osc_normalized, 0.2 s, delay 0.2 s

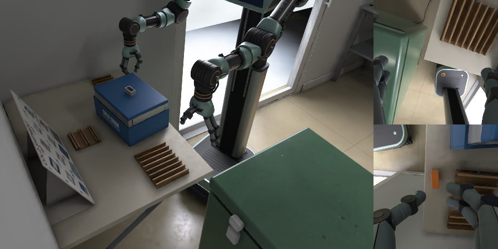R 442 -358 968, 0 1 -100, 99 -12 0, 28, tips 0 -23 145, 12 22 147, -12 22 146. L 656 237 1086, 0 0 -100, 0 -100 0, 126, tips 0 75 145, 12 -74 147, -12 -74 147. Base. Camera 1313 683 1806, -60 -46 -66, -65 76 7

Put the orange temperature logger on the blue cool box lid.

[0.002, 0.001, -0.010, 0.000, 0.000, 0.000, 0.56, 0.000, 0.000, 0.000, 0.000, 0.000, 0.000, 0.000, 0.000, 0.000, 0.000, 0.000, 0.000, 0.000, 0.000, 0.000, -1.00, 0.000, 0.000, 0.000, 0.000, 0.000, 0.000, 0.000, 0.000, 0.000, 0.000, 0.000, 0.000]
